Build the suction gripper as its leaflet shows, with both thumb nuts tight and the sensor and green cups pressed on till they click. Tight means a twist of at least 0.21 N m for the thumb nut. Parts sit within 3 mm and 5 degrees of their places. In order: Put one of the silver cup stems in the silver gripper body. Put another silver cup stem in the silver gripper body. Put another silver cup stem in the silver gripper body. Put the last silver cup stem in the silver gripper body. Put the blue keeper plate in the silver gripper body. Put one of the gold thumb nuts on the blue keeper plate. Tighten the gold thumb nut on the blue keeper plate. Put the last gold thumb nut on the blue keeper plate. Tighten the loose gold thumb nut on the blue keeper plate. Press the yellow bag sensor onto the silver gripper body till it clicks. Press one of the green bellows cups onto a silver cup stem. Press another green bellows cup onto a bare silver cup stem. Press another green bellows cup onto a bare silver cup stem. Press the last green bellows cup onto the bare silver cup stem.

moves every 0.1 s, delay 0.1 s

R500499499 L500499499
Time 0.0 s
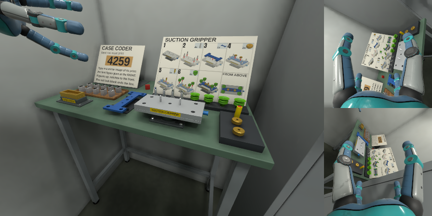C527 R590486286428516567564480574126t500427623i572500623m500572623r428500623e617532204 L465490316588511546540532414126t500573623i573500623m500427623r427500623e359455260 E520527

B500500495
B500500484
B500500467
L500498500 B500499452
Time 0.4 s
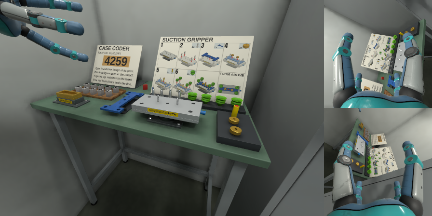C527 R590486286428516567564480574126t500427623i572500623m500572623r428500623e617532205 L465490316588511545540532414126t500573623i573500623m500427623r427500623e358455258 E520527

L501498501 B500498441
R501499500 B500498432
R501498499 L501499500 B500496429
B500495431
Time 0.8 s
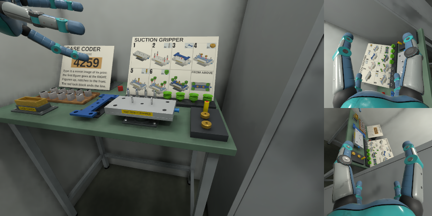C527 R591486286428516567564480574126t500427623i572500623m500572623r428500623e617532204 L465490316588511545540533414126t500573623i573500623m500427623r427500623e359455260 E520527

B500493438
B500491447
L499498499 B500490460
R499499500 B500488475
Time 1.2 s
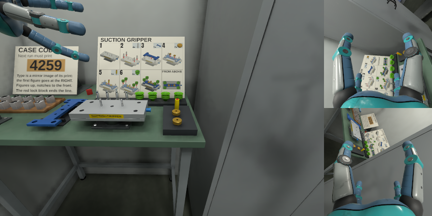C527 R591486286428516567564480574126t500427623i572500623m500572623r428500623e617532204 L465490316588511545540532414126t500573623i573500623m500427623r427500623e359455260 E520527

B504487486
R499498499 B515487480
L501499501 B528486474
B537488480
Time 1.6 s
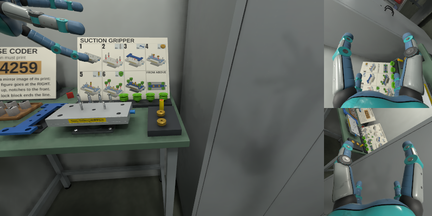C527 R591485286428516567564479574126t500427623i572500623m500572623r428500623e617532206 L465489316588511545540533414126t500573623i573500623m500427623r427500623e358456257 E520527

B535491486
L496499499 B524491498
R498497496
hold
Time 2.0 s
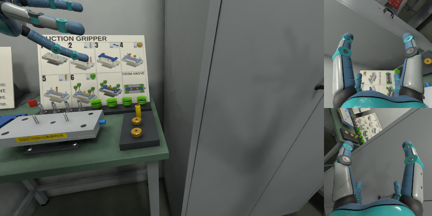C527 R590486286428516567564480574126t500427623i572500623m500572623r428500623e617532201 L465490316588511545540532414126t500573623i573500623m500427623r427500623e359455260 E520527

hold
R500499501
hold
hold
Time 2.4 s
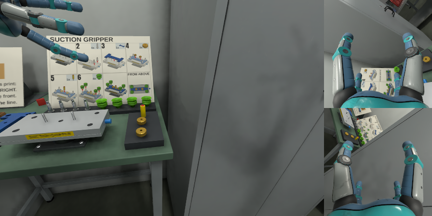C527 R590486286428516567564480574126t500427623i572500623m500572623r428500623e617532203 L465490316588511545540532414126t500573623i573500623m500427623r427500623e359455259 E520527

hold
hold
hold
R500499500 L500499500 B500500500 E502500
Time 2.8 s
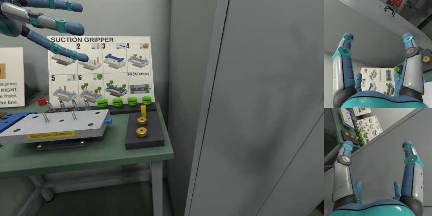C527 R590486286428516567564480574126t500427623i572500623m500572623r428500623e617532204 L465490316588511545540532414126t500573623i573500623m500427623r427500623e359455260 E520527

E519498
E548495
E581492
R501499501 E606490
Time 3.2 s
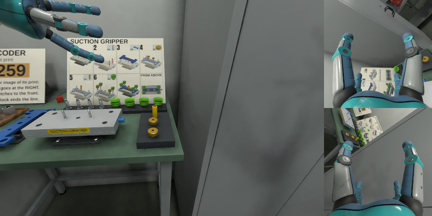C526 R599486270440516578576480562126t500427623i572500623m500572623r428500623e612533185 L480490321595511530525532409126t500573623i573500623m500427623r427500623e366456283 E530526

L501498500 E614489
R499498498 E603490
E574492
hold
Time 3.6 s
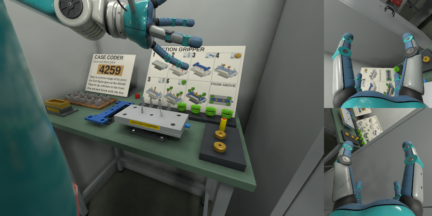C524 R609487224480516597595480523126t500427623i572500623m500572623r428500623e583534141 L523491321598511486483532407126t500573623i573500623m500427623r427500623e405457336 E555524

hold
hold
hold
hold
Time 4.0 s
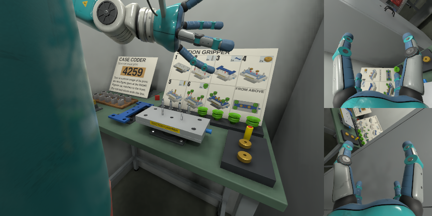C523 R608487217486516598596480518126t500427623i572500623m500572623r428500623e578534136 L529491319597511480478532408126t500573623i573500623m500427623r427500623e412457342 E559523

hold
hold
L499497500t500492500i491500500m500509500r509500500
L499495500t500488500i488500500m500512500r512500500
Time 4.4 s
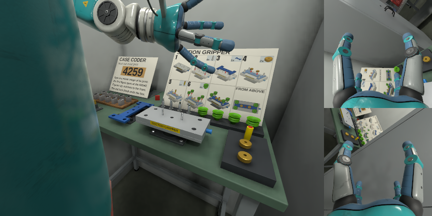C523 R608487217486516598596480517126t500427623i572500623m500572623r428500623e578534136 L529491319597511480478532408126t500571623i571500623m500429623r429500623e411457342 E559523

Lt500489500i489500500m500511500r511500500
Lt500491499i490500499m500510499r510500499
Lt500494500i489500500m500511500r511500500
L499498499t500495500i489500500m500511500r511500500
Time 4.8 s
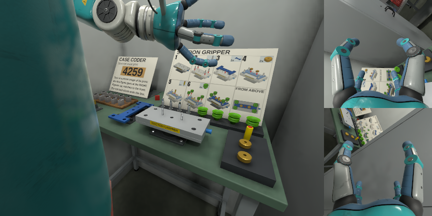C523 R608487217486516598596480517126t500427623i572500623m500572623r428500623e578534136 L529491319597511480478532408100t500557623i556500623m500444623r444500623e411457342 E559523

Lt500495500i488500500m500512500r512500500
Lt500494500i488500500m500512500r512500500
Lt500492500i488500500m500512500r512500500
Lt500491500i488500500m500512500r512500500
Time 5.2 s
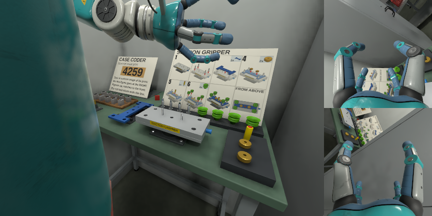C523 R608487217486516598596480517126t500427623i572500623m500572623r428500623e578534136 L529491319597511480478532408079t500550623i542500623m500458623r458500623e411457341 E559523

L500499500t500491500i488500500m500512500r512500500
L500500501500500501500t500492500i488500500m500512500r512500500
L500501502500500502500t500488500i488500500m500512500r512500500
L500502502500500503500t500488500i487500500m500513500r513500500
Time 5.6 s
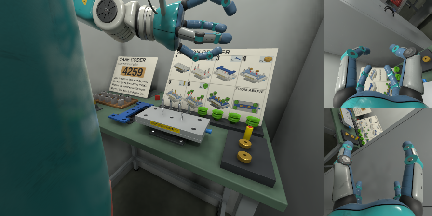C523 R608487217486516598596480517126t500427623i572500623m500572623r428500623e578534136 L529491320597512480477532408058t500541623i530500623m500470623r470500623e411457342 E559523

L501504503499500504500t500488500i494500500m500506500r506500500
L501506504499500505500t500487500i494500500m500506500r506500500e503503501
L501507505499500505500i498500499m500502499r502500499e501505502
L501508506499500506500t500495498i488500496m500512496r512500496e501505502
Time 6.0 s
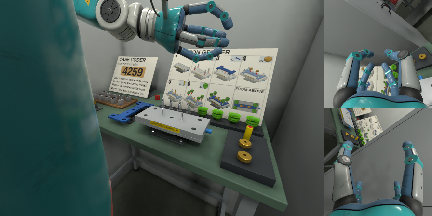C523 R608487217486516598596480517126t500427623i572500623m500572623r428500623e578534136 L529494321596518480475530408033t500525623i521500624m500479624r479500624e411457342 E559523

L501510507499500508500t500497500i498500500m500502500r502500500e503504503
L502511508499500509500t500495498i494500498m500506498r506500498e503503503
R500498500 L501511509499500509500t500488495i488500493m500512493r512500493e504503503
L500512510499499510500t500500501i501500500m500499500r499500500e503503503
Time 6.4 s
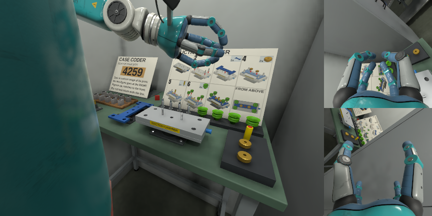C523 R608487217486516598596480517126t500427623i572500623m500572623r428500623e578534136 L530500325593531480472524407016t500516621i512500620m500488620r488500620e413460343 E559523

L500512511498499511500t500502502i506500503m500494503r494500503e504503503
L500513512498499512500e505503504
L499512512499498513500e505503504
L498512514499497513500e506502504
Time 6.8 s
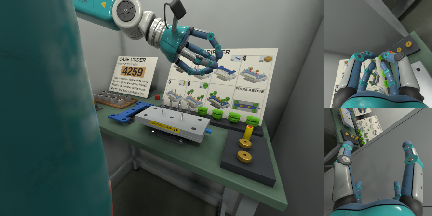C523 R608487217486516598596480517126t500427623i572500623m500572623r428500623e578534136 L530507330586546481470516406023t500518623i517500623m500483623r483500623e414461345 E559523

L497512515498497513500e507502504
L496511515498497514500i501500500m500499500r499500500e507501504
L496510516498496515500e508501505
L495508516499495515500e508498504
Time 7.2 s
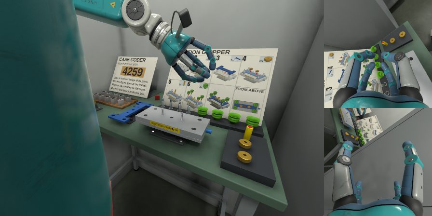C523 R608487217486516598596480517126t500427623i572500623m500572623r428500623e578534136 L529512336577561483472509404024t500518623i518500623m500482623r482500623e416462346 E559523

L493507517499495515500e508498504
L491506517499494515500e509500504
L491504517499494515500e508498504
L490502517499494515500e508498504
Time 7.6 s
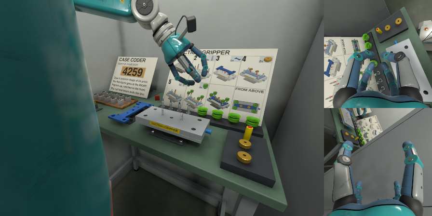C523 R608487217486516598596480517126t500427623i572500623m500572623r428500623e578534136 L525517345561578488481500402024t500518623i519500623m500481623r481500623e421462349 E559523

L489499516499493514500e508498503
L488498516499493514500e507497503
L487497516500493514500e506494502
L487495515500492513500e507495502
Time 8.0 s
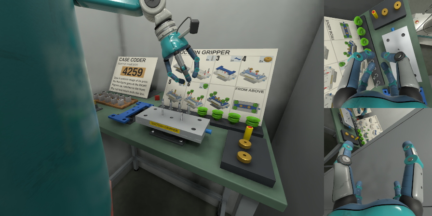C523 R608488217486516598596480517126t500427623i572500623m500572623r428500623e578534136 L520517351546588491490496401024t500518623i519500623m500481623r481500623e423461350 E559523

L487493514500492513500e506496502
L486492513500492512500e507497502
L486491512500493512500e504495501
L486490511500493511500e505495501
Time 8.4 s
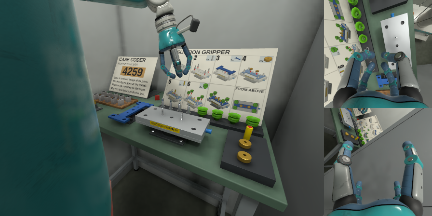C523 R608487217486516598596480517126t500427623i572500623m500572623r428500623e578534136 L513514358527596496505495400024t500518623i519500623m500481623r481500623e427458351 E559523

L487489509501493510500e504496501
L487490508501493510500e504496501
L487489508500494509500e505497501
L488489507500494508500e503496500
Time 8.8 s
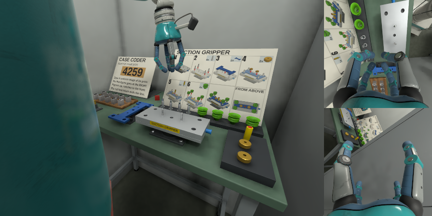C523 R608487217486516598596480517126t500427623i572500623m500572623r428500623e578534136 L508511362515599499515496401024t500518623i519500623m500481623r481500623e428456351 E559523

L490490506501495507500e503495500
L491490505501495506500
L492491503500496505500
L493493503500497504500
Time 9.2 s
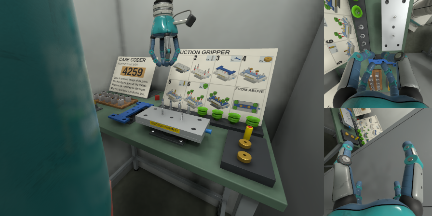C523 R608487217486516598596480517126t500427623i572500623m500572623r428500623e578534136 L503507365504600500523499403024t500518623i519500623m500481623r481500623e429454351 E559523

L494494502500498503500
L496495501500498502500
L498496501
L499497500500499501500
